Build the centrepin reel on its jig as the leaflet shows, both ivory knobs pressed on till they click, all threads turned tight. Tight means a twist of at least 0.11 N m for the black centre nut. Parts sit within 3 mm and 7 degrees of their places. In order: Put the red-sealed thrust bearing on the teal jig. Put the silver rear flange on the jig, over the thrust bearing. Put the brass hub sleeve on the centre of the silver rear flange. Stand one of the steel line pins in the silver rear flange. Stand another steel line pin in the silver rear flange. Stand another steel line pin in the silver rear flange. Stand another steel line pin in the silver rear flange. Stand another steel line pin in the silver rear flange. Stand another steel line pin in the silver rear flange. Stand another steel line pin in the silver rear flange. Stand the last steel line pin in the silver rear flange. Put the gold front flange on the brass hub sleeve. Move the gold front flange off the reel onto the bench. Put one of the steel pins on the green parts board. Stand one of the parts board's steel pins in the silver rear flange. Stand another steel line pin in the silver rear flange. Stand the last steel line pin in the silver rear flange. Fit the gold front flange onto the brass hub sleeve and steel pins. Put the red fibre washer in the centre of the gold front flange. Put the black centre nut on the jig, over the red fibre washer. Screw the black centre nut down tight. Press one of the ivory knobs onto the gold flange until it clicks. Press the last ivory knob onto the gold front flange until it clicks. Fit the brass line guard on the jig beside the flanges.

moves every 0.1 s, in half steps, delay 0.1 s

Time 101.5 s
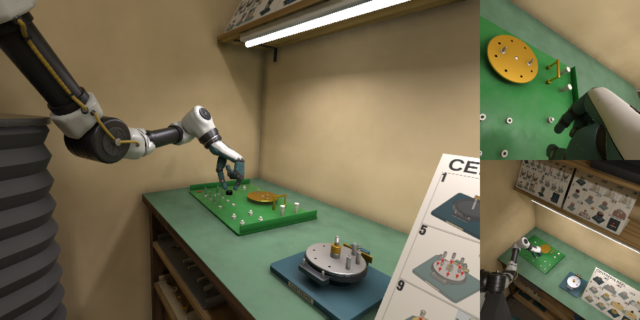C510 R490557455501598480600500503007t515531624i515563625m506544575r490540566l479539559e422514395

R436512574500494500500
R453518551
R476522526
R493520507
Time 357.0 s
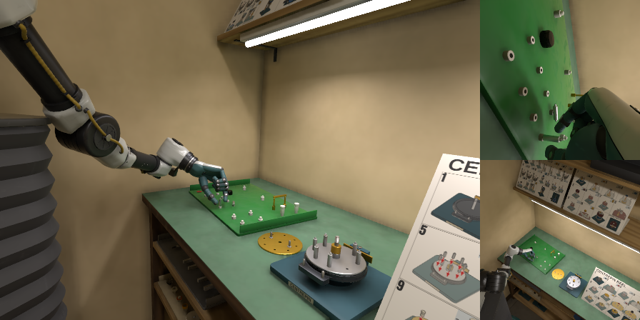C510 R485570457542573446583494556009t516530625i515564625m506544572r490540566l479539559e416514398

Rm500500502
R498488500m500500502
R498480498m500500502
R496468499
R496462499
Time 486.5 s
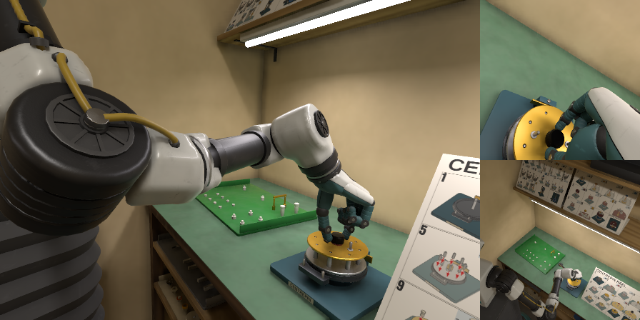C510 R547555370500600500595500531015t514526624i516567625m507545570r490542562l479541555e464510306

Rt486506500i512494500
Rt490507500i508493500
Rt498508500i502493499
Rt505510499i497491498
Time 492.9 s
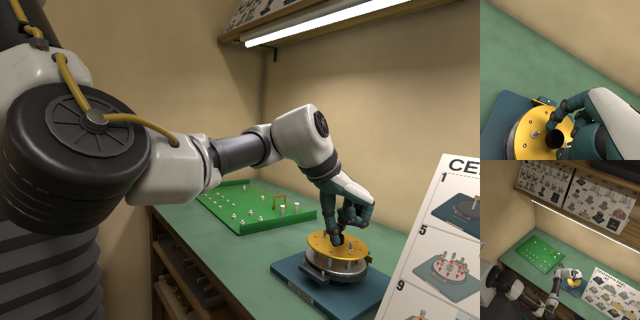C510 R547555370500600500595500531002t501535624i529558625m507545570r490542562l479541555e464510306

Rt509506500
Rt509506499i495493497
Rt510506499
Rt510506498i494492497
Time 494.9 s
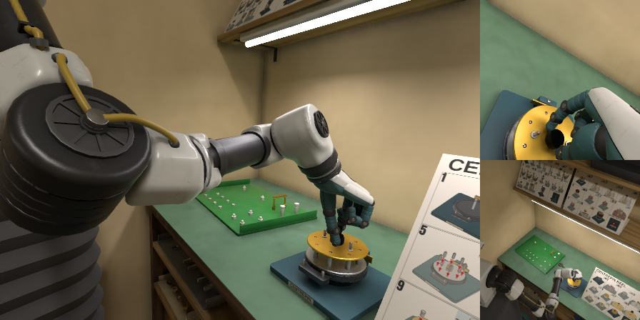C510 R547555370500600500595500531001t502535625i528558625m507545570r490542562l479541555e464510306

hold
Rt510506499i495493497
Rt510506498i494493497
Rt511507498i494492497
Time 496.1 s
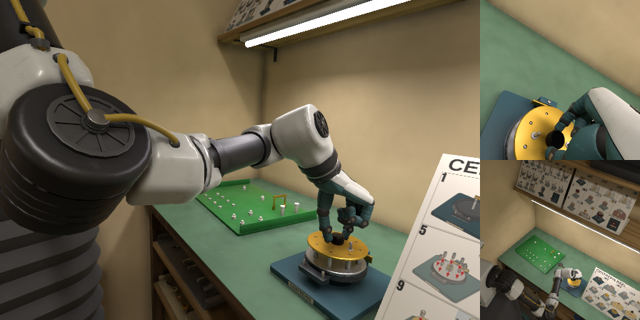C510 R547555370500600500595500532014t515527625i515566626m507545570r490542562l479541555e464510306

Rt489502500i511497500
Rt487506500i513494500
Rt491508500i509493499
Rt498508500i502493499
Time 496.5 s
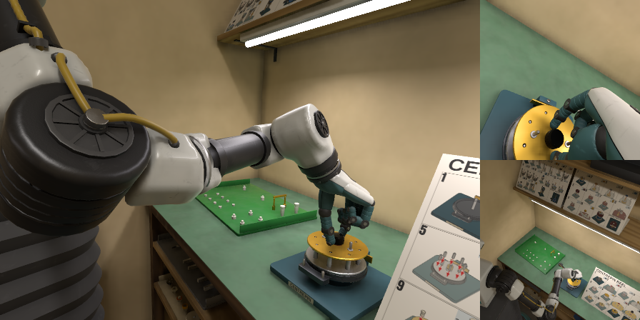C510 R547555370500600500595500531010t502529625i529563626m507545570r490542562l479541555e464510306

Rt505510499i496491498
Rt508510498i494490497
Rt509506500i495492498
Rt509506500
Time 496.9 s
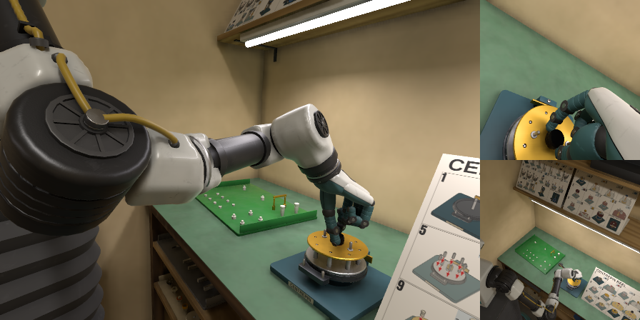C510 R547555370500600500595500531002t502535624i528558625m507545570r490542562l479541555e464510306

Rt509506499i495493497
Rt510506498i494493496
Rt511506498i494493497
Rt512506498i494492497
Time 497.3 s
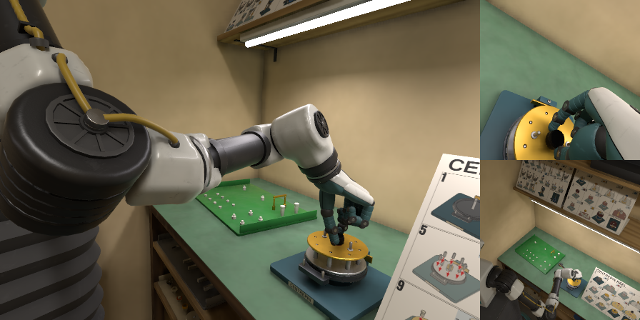C510 R547555370500600500595500532005t504533624i524561625m507545570r490542562l479541555e464510306

Rt512507498i494492497
Rt513508498i495491497
hold
Rt504509498i498491497
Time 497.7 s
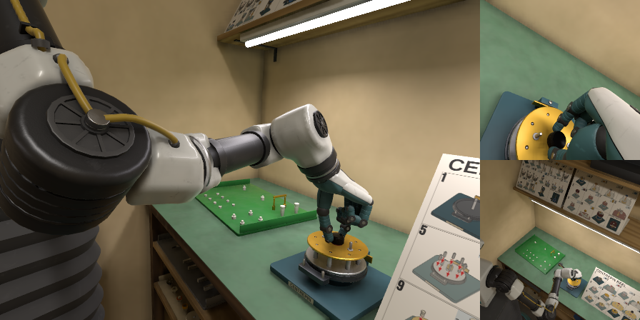C510 R547555371500600501595500532009t515530625i517563626m507545570r490542562l479541555e464510307

Rt501503499i499497499
Rt500497499i499503499
Rt500496500i500504500
hold
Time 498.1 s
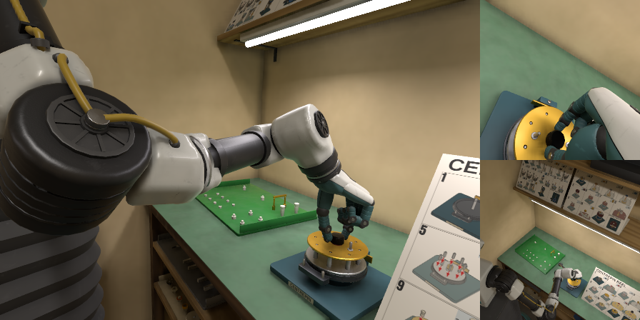C510 R547555370500600500595500531014t516527624i516566625m507545570r490542562l479541555e464510306

Ri500501500
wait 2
Rm500500501
Ri499501500m499499504r500500502l500500502
hold
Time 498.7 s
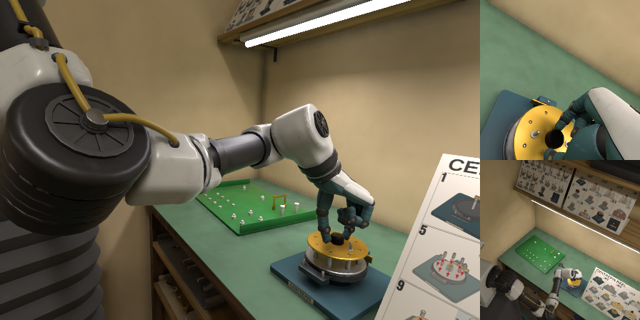C510 R547555370500600500595500531016t516525625i515568625m507544571r490542563l479541556e464510306

Rr500500502
R499500502m500500501l500500501
Rt499506500i500495500r500498502l501498502
R497500501
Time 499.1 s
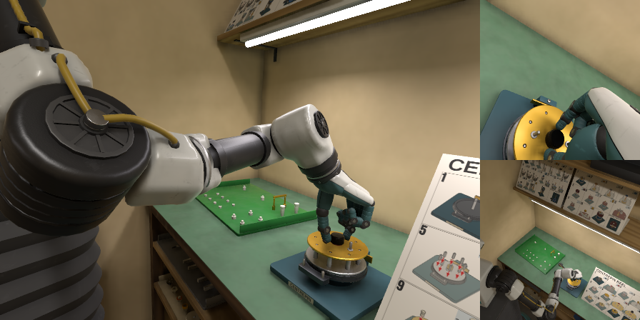C510 R547556370500600500595500531014t515526625i515567625m506544574r490541565l478540558e464510307

Rt500506500i501495500r500499501
Rt501506498i501494498
Rt502516494i503483494m500500498r500501498l500501498
Rt503527489i505472489m500500497r500500497l501500497
Rt503529488i505470487m500500497r500500497l501500497
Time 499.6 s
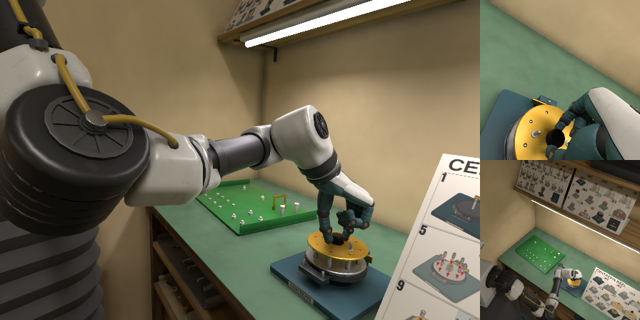C510 R547556370500600500595500531009t516531624i515565625m506544573r490541565l479539558e464510306

R499496502498508499500m500500497r500500497l501500497
R499496502500516500500m500500497r500500497
R499496502500520500500m500500497r500500497l500500498
R499496502500520500500m500500497r500500497l500500498
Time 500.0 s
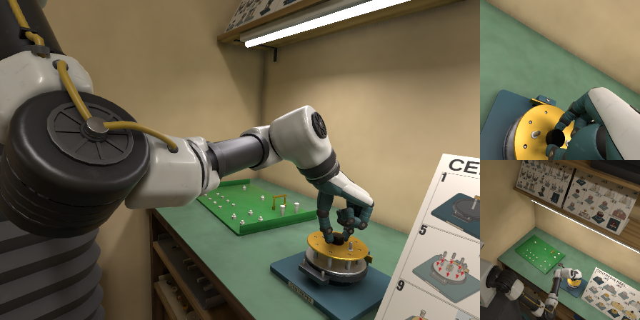C510 R547556370500600500597500525008t515531624i516564625m506544569r490540561l479539555e463512309

R499496502498520499500
R497496501500522500500m500500497r500501497l500501498
R497496501500522500500
R498496499500520500500t506529488m500500497l500501499
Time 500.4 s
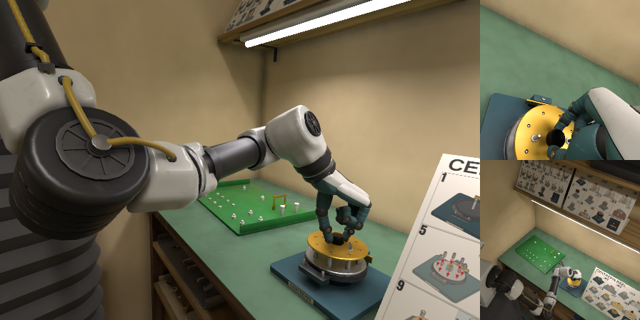C510 R547556370500600500599500511008t513531624i516564625m507544565r490541558l479540552e462515313

R498496499498520499500
R498496499498520499500t508529488m500501498r500501499l500501499
R498496499500522500500
R498496499500520500500
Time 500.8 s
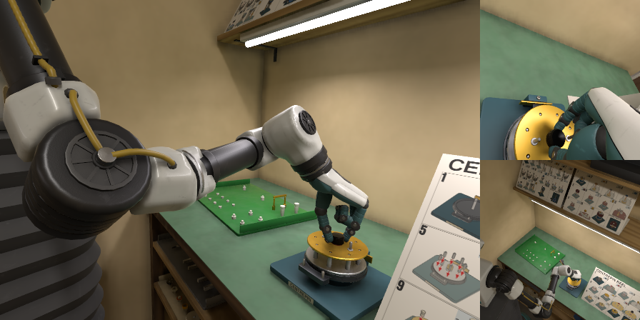C510 R547556370501600500600499498008t511531624i516564625m507545563r490541557l478541551e461518318

R498496499500516500500t511529488i504472488r499502499l500501500
R497496501500512500500
R497496501500508500500
R497496501500498500500
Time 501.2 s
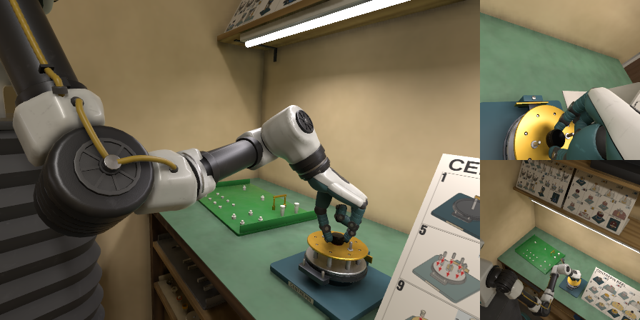C510 R547556370500600500599500488008t511531624i516564625m507545562r490543556l478542551e460519321

hold
hold
Rt512530488
hold
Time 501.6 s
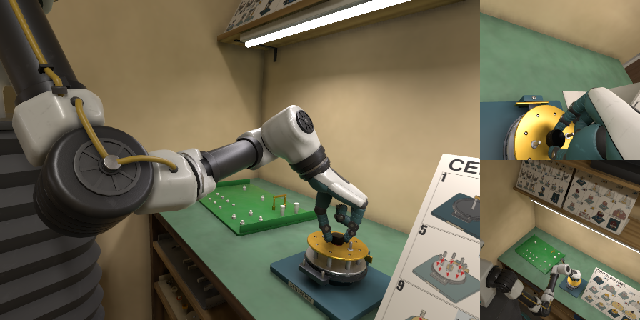C510 R547556370500600500600500490008t512531624i516564625m507545562r490543556l478542551e460518320

Rt509523492i503479492
Rt503508498i501493498
Rt499499500i500501500
Rt499497500i500503500
Rt500495500i500504500
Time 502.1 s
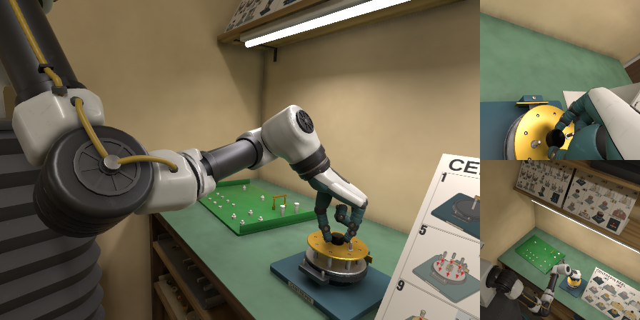C510 R547556370500600500600500490011t512529624i515566625m507545562r490543556l478542551e460518320

Rt502492500i500506500m500499505r500498504l501498503
Rt503495500m500498507r500499503l500499504
Ri500501500m500499508r500498506l501498505
Rm500500506r500499504l500499502
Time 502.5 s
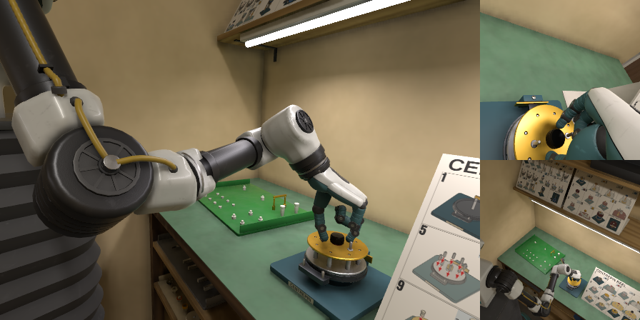C510 R547556370500600500599500490020t514522624i515572625m507543568r490542559l478541554e460518320

Rm500500504r500500504l500500502
Rt501500500r500500502l500500502
Rm500500502r500500502
Rr500500502l501500502
Rr500500502
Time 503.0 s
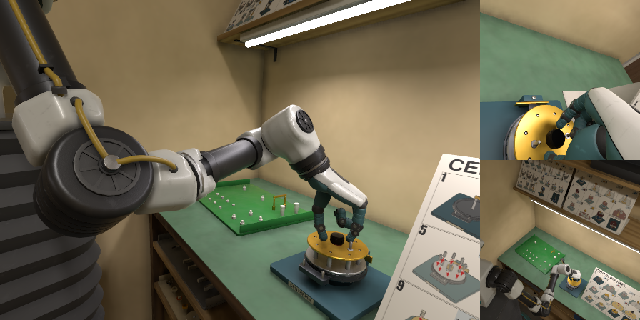C510 R547556370500600500599500490020t515522624i515571625m507543574r490541565l478540558e460518320

R498490499r500499501
R497478501r500499501l500499501
R496464516t500502500i500499500
R492456543500498500500t501512498i501489498m500500498r500500498l500500499
R486466577500496500500t500504500i500497500m499500500r500500499l501500500
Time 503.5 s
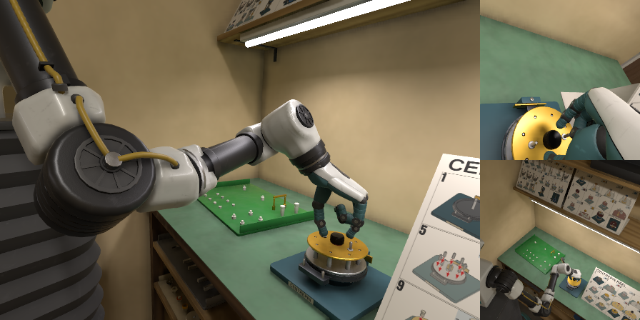C510 R546551371501600501599499490018t515524624i515570625m507543574r490540566l478539559e461519323

R483488603500494500500t501514497i501487497m500500498r500500498l501500499
R479508619500494500500t500501500i500499500m500500501r500500501l501500501
R478516625498492499500t501510497i501490497m500500498r500501499l500500499
R476518624498492499500t499492502i499508502m500500502r500500501l500500501
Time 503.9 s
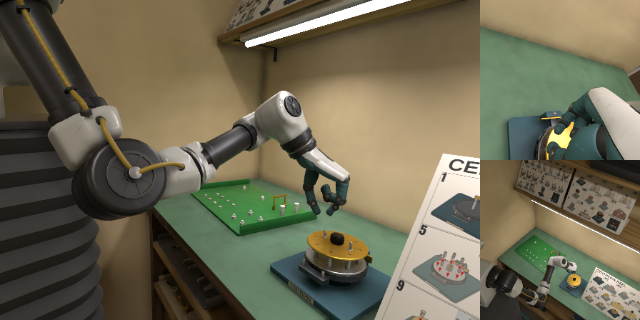C510 R543550391500600501600500494003t516534622i516560623m506543573r490540565l479539559e457524347

R477518622500492500500r500500501
R478516621500494500500
R478516621500494500500
R477518622500492500500
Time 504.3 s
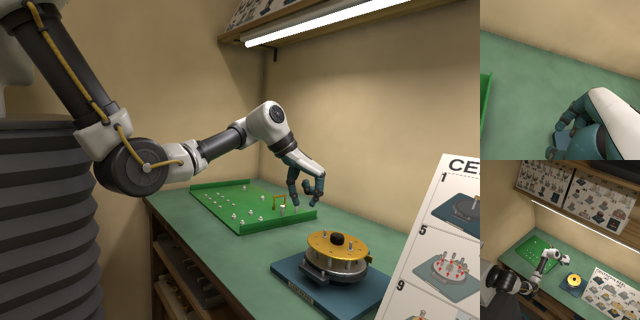C510 R539554415500600500600500499013t515527624i515567625m506543575r490540566l479539559e452522370

R478518621501492498500
R479520610501494498500
R481522595501494498500
R486524566
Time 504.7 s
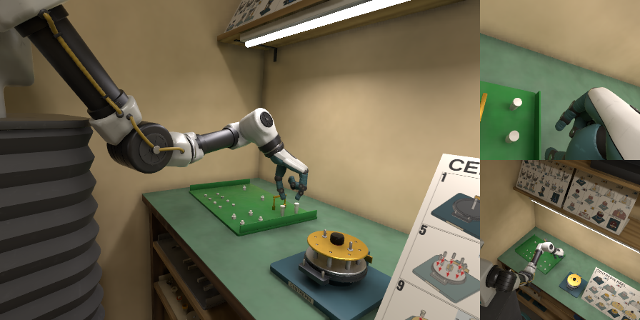C510 R536558438500600499600500503014t515527624i515567625m506543575r490540566l479539559e450514385

R492524535
R495520509
R497512501
hold
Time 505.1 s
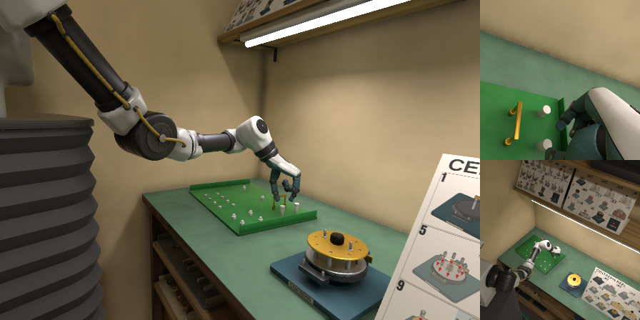C510 R534563444500600500600500505014t515527624i515567625m506543575r490540566l479539559e451512388

hold
hold
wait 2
R497496498
hold
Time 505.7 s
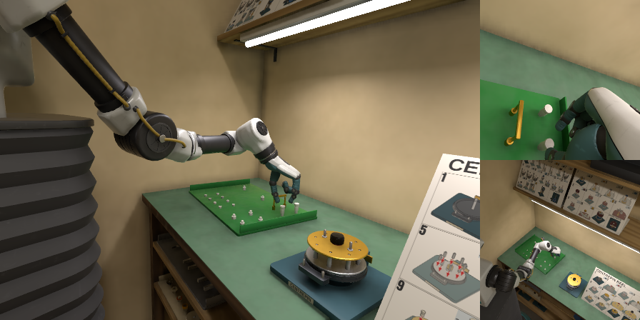C510 R534564444500600500600500505014t515527624i515567625m506543575r490540566l479539559e451512388

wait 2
R496502500500498500500
R496510500
R495520497
R495524497
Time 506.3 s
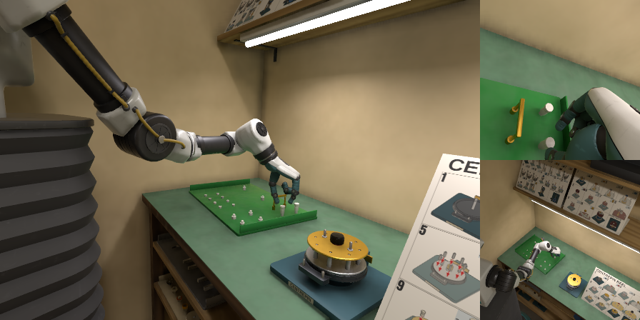C510 R534565444500600500600500506014t515527624i515567625m506543575r490540566l479539559e450513388

R497522498
R497516501
R498508499
hold
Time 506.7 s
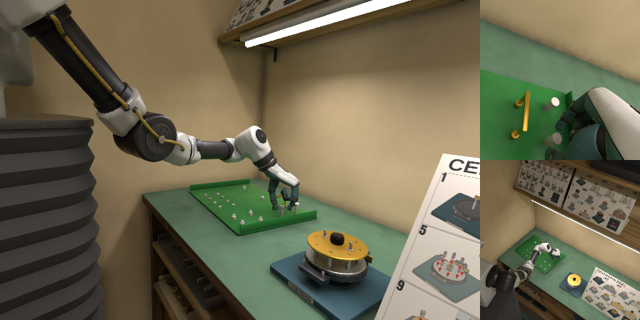C510 R534570444500600500600500506014t515527624i515567625m506543575r490540566l479539559e451513388

hold
Rt500506500i500496500
hold
R497496501t500505500i500496500
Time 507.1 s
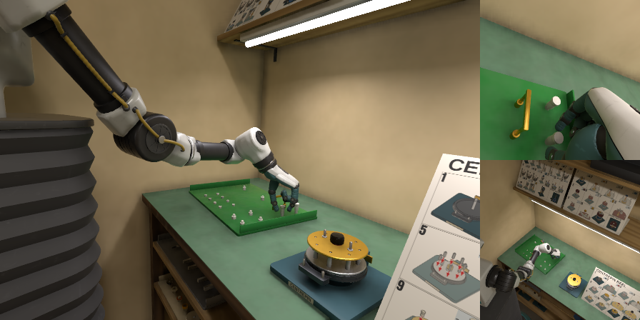C510 R534570444500600500600500506008t515531624i515565625m506543575r490540566l479539559e451513387

Rt500504500i500496500
Rt500504500i500496500
Rt500504500i500495500
Rt500499500i500495500
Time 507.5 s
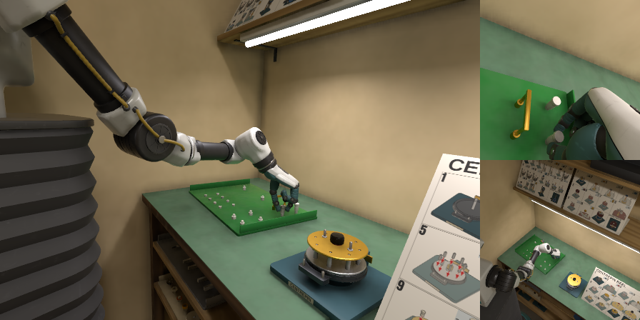C510 R534570444500600500600500506002t515534625i515560626m506543575r490540566l479539559e451513388

Rt500502499i500499499
Rt501507498i501495498m500500498r500500499l500500499
Rt501512496i501492497m500500497r500500497l500500497
Rt501513496i501490497m500500497l501500497
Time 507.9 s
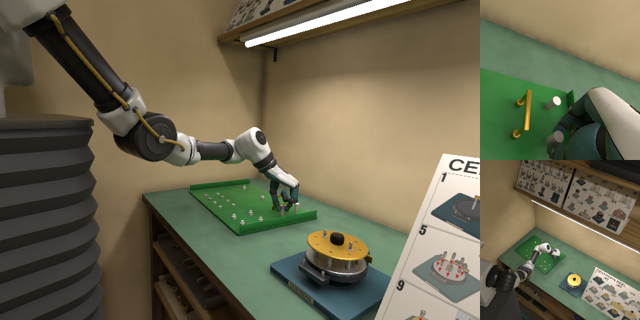C510 R534570444500600500600500506001t515535624i516559625m507543573r490540565l478539558e451513388

Ri502490497m500500497r500500497
Rm500500497r500500497l501501498
Rt502511497m500500497l501501498
Rm500500497r500500497l500500498
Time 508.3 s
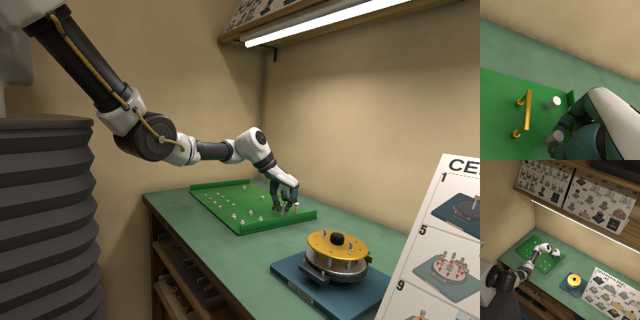C510 R534570444500600500600500506000t515536624i516559625m507543569r490540561l479540555e451513388

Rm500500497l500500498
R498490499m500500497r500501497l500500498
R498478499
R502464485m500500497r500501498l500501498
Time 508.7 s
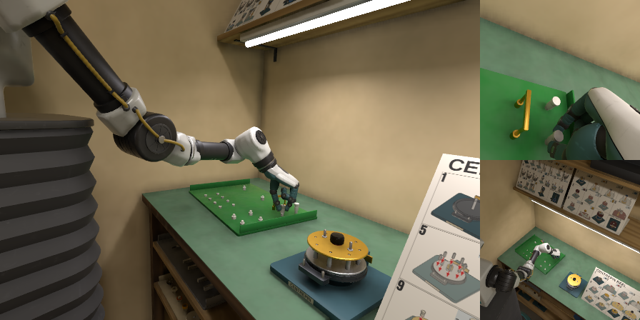C510 R534569444500600500600500505000t515536624i516559625m507544566r490541558l479540553e450513387

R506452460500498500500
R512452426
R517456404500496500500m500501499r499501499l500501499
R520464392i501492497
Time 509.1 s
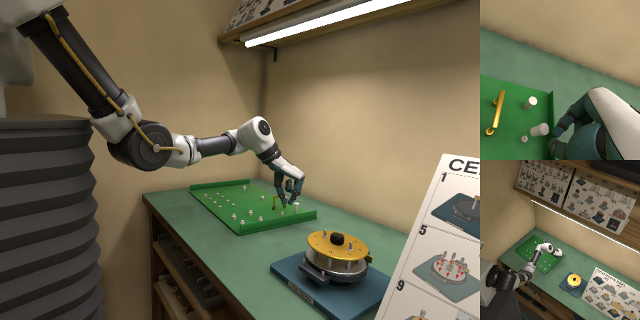C510 R536561432500600500600500507000t516542623i517553624m507544563r490541557l478541551e450519378

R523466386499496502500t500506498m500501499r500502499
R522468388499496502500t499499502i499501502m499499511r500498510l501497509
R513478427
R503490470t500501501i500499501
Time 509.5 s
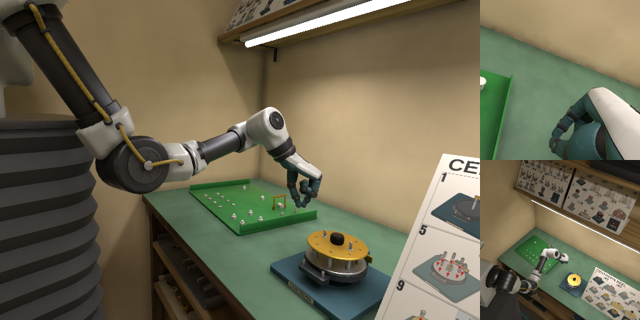C510 R541556412500600500600500509000t515541624i516555626m506543572r490540564l479539558e453523362

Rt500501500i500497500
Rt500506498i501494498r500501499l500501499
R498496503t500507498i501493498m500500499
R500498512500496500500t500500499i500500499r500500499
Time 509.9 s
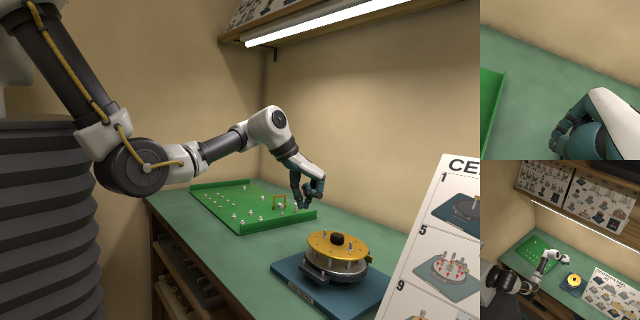C510 R541555412500600500600500509000t515542624i516553626m506543574r490541565l478539559e453523362

R502498529500492500500t500490500i499509500m501500500r500500501l500500501
R504502555500486500500t500485500i498515500m500500501
R507504577500482500500i499512500r500500501
R511504598501478498500
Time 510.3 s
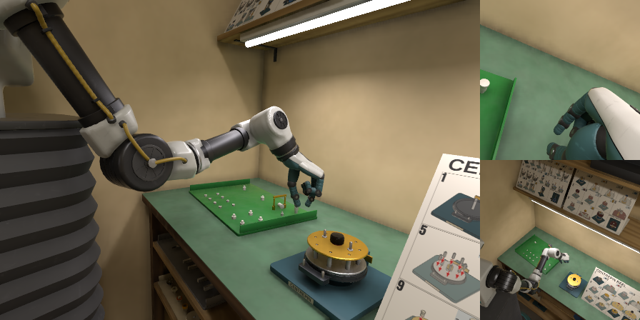C510 R542556421499600500598501517011t515529624i515565625m506544574r490541566l478539559e455521369

R513504608501474498500i500502500
R511506612501474498500
R510508604501474498500
R510514588501478498500
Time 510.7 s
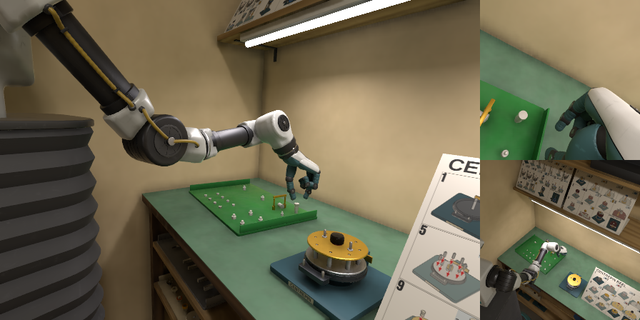C510 R545558442500600500594501534014t515527624i515567625m506543574r490540566l478539560e459511384

R506518567501482498500
R502520538
R498518512
R497512501
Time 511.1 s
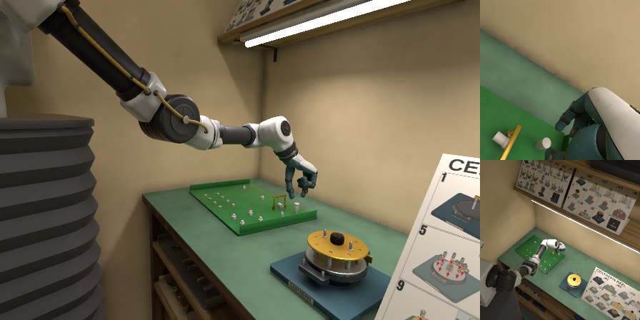C510 R546563451500600500591500541014t515527624i515567625m506543574r490540566l478539560e462504390

R498504499
hold
R498498499
hold
hold
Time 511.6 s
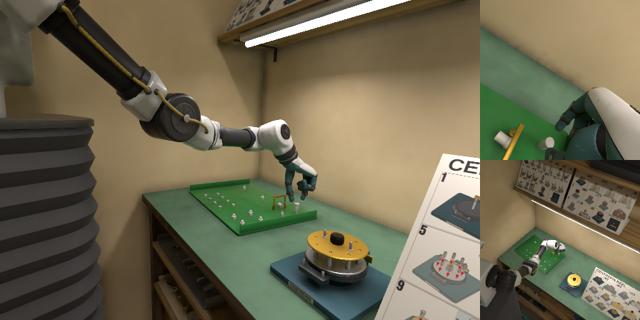C510 R546564451500600500591500541014t515527624i515567625m506543574r490540566l478539560e462503390

R497502498
R497510498
R497518498
R497522498
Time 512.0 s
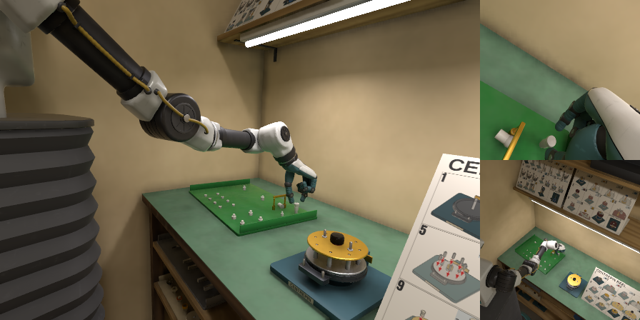C510 R546566451500600500591500541014t515527624i515567625m506543574r490540566l478539560e462503391

R497522498
R497518498
R498506499500500500500
hold
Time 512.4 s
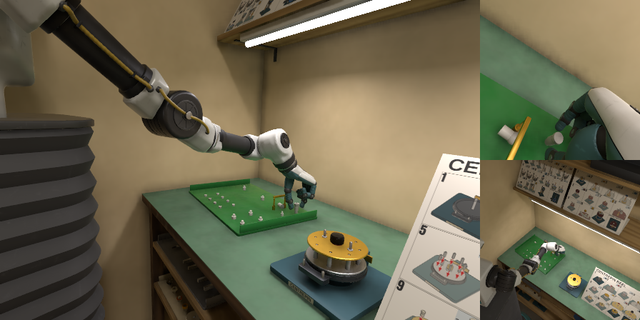C510 R546570451500600500591500541014t515526624i515567625m506543574r490540566l478539560e463502391

hold
Rt500505500i500496500
hold
Rt500505500i500495500
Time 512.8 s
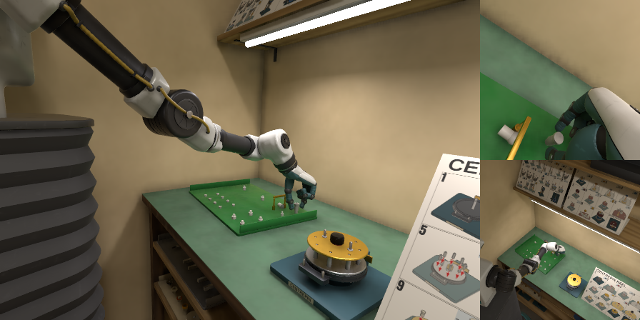C510 R546570451500600500591500541009t515530624i515564625m506543574r490540566l478539560e463502391

Rt500504500i500495500
Rt500504500i500495500
Rt500504500i500495500
Rt500501500i500498500
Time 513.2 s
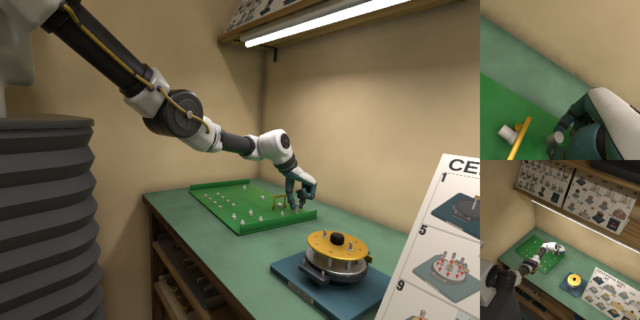C510 R546570451500600500591500541003t515534625i516559626m506543574r490540566l478539560e463502391

Rt501504498i501495498r500500499
Rt501508497i502491497m500500497r500500497l501500498
Rt501512496i502489496
Rt501511497m500500497r500500497l501501497
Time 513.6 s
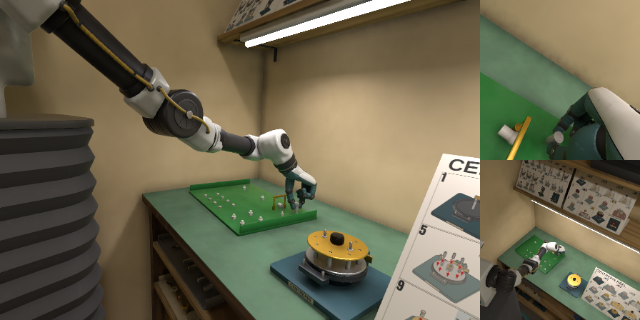C510 R546570451500600500591500541001t515534624i516558625m506544572r490540564l479539558e463502391

Rt501511497m500500497r500500497
Rm500500497l501500498
Rm500500497r500500497l500500498
hold
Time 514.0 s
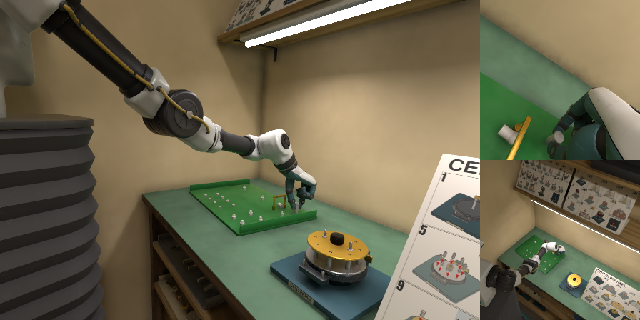C510 R546570451500600500591500541001t515535624i516558625m506544568r490540560l479540555e463502391

Rm500500497r500501497l500500498
R497490498
R497476498t502511497m500500497r500501498l500501498
R498464483500502500500
R500456459500504500500m500501498r500501498l500501498
